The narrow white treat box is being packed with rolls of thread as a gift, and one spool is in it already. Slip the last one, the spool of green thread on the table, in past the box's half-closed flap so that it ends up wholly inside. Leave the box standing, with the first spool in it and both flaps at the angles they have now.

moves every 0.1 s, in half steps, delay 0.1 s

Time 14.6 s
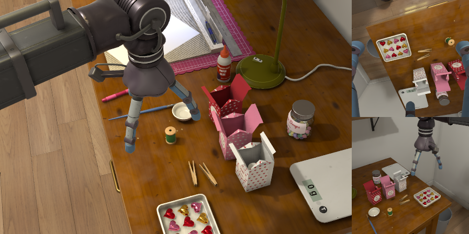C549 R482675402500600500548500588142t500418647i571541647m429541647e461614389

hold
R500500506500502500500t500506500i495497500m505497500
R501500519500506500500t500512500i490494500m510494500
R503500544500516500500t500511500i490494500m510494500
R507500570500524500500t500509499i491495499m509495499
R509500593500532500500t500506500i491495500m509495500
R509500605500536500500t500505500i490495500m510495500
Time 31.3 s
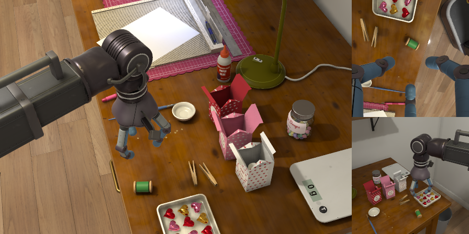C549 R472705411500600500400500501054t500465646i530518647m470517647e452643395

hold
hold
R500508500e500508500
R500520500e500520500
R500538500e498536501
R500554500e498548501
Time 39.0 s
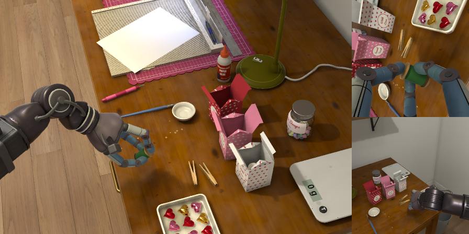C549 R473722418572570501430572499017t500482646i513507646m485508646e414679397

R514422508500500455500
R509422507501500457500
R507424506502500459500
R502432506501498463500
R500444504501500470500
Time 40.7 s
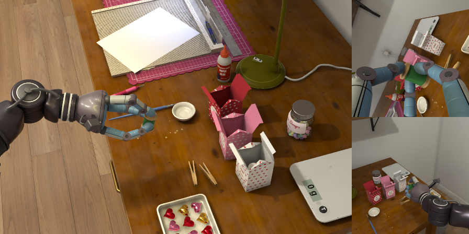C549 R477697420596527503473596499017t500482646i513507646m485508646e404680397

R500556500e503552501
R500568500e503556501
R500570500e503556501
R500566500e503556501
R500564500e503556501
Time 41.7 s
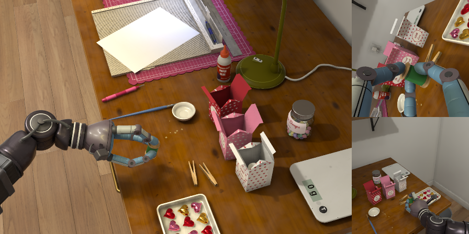C549 R477722420596529503471596499017t500483646i513508646m485508646e404703397

R500562500e500556500
R500562500e500556500
R500560500e500556500
R500560500e500556500
R500558500e500556500
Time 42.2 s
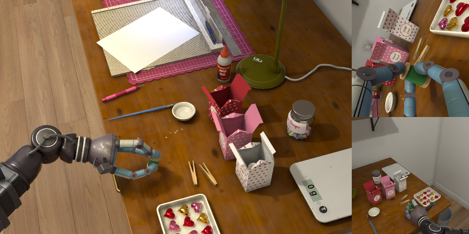C549 R477735420596529503471596499017t500483646i513508646m485508646e404716397

R500552500e500556500
R500542500e497548499
R499526498
R499512498500500500500
hold
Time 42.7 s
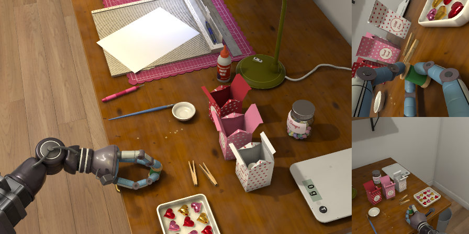C549 R477744420596527503473596499017t500483646i513508646m485508646e404727397

R500500500
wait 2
Rt500503499i494498497m507497497
Rt500501500i499500500m501500500
Rt500499500i501500500m499500500
Rt500498500i501501500m499501500
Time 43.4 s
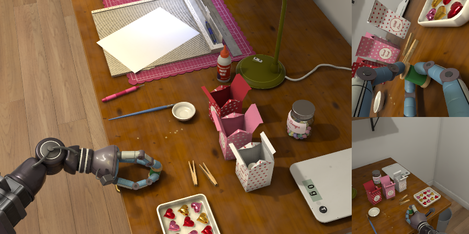C549 R477744420596528503472596499018t500482646i513508647m484508647e404727397

Ri502501500m499501500
Rt500497500i502502500m498502500
Rt500492500i509506500m493505500
Rt500486501i513508500m489507500
Rt500487501i513507500m489507500
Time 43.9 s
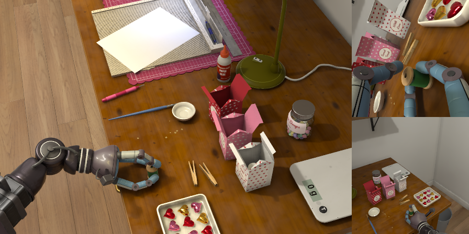C549 R477744420596528503472596499027t500477646i517510647m481511647e404727397

Rt500493500
hold
Rt500499500
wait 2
R500498500
R500492500e500492500
R500480500e500482500
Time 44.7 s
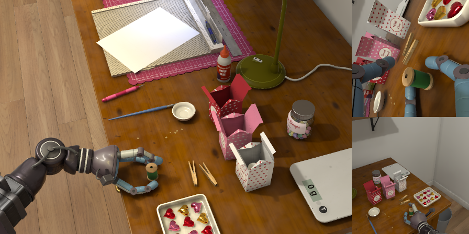C549 R477744420596528503472596499053t500465647i530517647m470517647e404727397

R500466500e500466500
R500454500e500456500
R500444500e500448500
R500434500e498446501
R500430500e497444499
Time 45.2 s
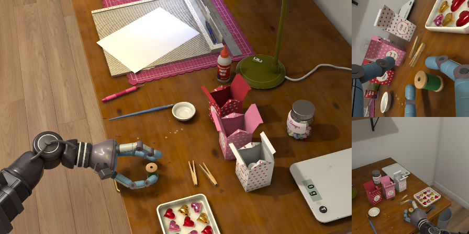C549 R477737420596528503472596499053t500465647i530517647m470517647e404720397

R500434500e500444500
R500436500e500444500
R500438500e500444500
R502438499e500444500
R500436500e500444500
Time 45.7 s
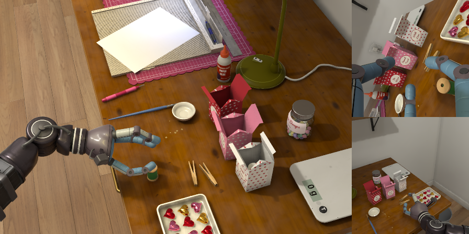C549 R477723420597526503474597499053t500465647i530517647m470517647e404707397

R499438498e500444500
R499438498e500444500
R499440498e500444500
R500438500e500444500
R500438500e501444502
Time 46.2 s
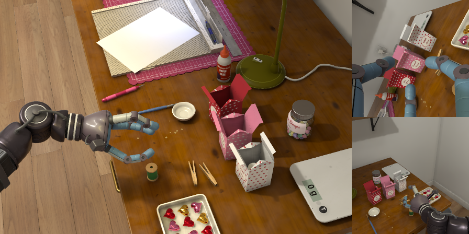C549 R477711420597526503474597499053t500465647i530517647m470517647e404695397

R500438500e501444502
R500438500e500444500
R500438500e500444500
R500438500e500444500
R500444500e501444502
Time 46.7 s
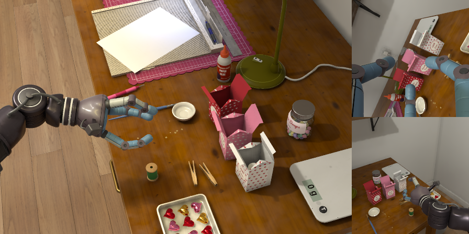C549 R477698420597526503474597499053t500465647i530517647m470517647e404682397

R500452500e503446501
R500466500e503460501
R502480499e502478499
hold
hold
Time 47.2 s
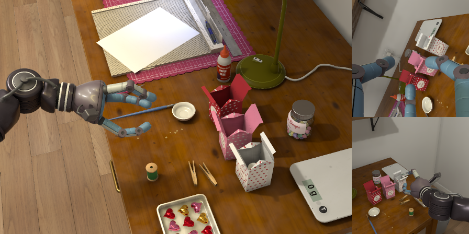C549 R477689420596528503472596499053t500465647i530517647m470517647e404672397

hold
R500508494500504504500
R501518485499508509500
R500536472500516517500
R500550460501522525500
R497560452504528533500
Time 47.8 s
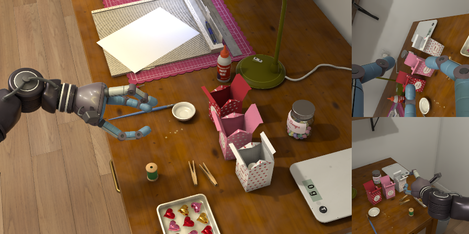C549 R477692418595532499468595500053t500465647i530517647m470517647e405672397

R494564449505530537500
R487562449505532537500
R483562453507532536500
R480560458508532533500
R477558462510534533500
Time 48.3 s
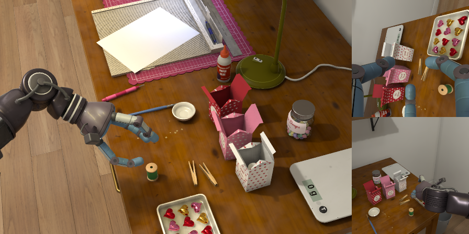C549 R475705407582554481447584513053t500465647i530517647m470517647e410672398

R473554467510534533500
R471550473512534532500
R468546478514536531500
R468544484515536529500
R469540490517536528500
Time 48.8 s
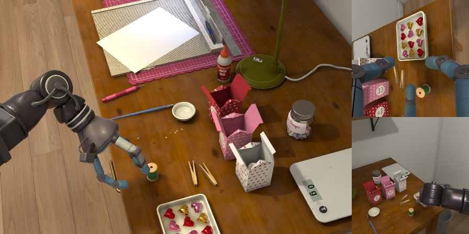C549 R468717399560574469435568535053t500465647i530517647m470517647e416672399

R468536495518536525500
R470534500520538525500
R472530506519538523500
R474528512521538522500
R478524515520538520500
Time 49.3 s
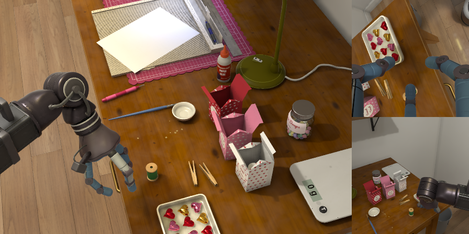C549 R461726398536587467437549561053t500465647i530517647m470517647e423672400

R482520520521538518500
R488518524521540516500
R492516529522540513500
R497514531521542511500
R504512533521542509500
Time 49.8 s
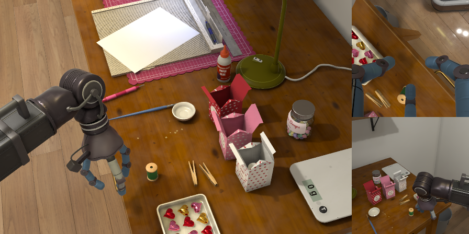C549 R456731403515595474454530583053t500465647i530517647m470517647e430672401

R508510533520542508500
R514508533520542508500
R519506534519544506500
R523504534518544504500
R527504533515544501500
